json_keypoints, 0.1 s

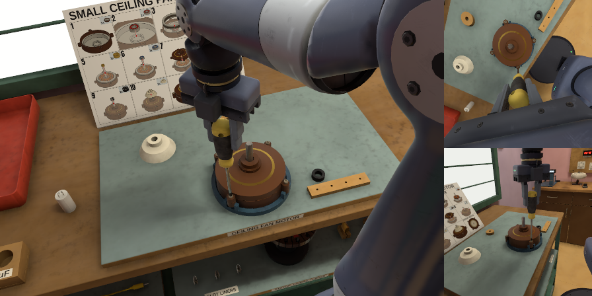R 403 -12 234, 1 0 -100, -88 -47 0, 33. Base. Camera 22 190 674, 61 -31 -73, -53 -84 -8
{"arm": {"points": [402.3, -11.1, 353.7, 426.5, 0.9, 233.8, 379.6, -24.3, 233.7]}, "base": [0.0, 0.0, 0.000]}

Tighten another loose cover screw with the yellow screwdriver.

{"arm": {"points": [402.0, -11.1, 352.5, 424.0, -11.2, 232.5, 380.1, -10.7, 232.5]}}
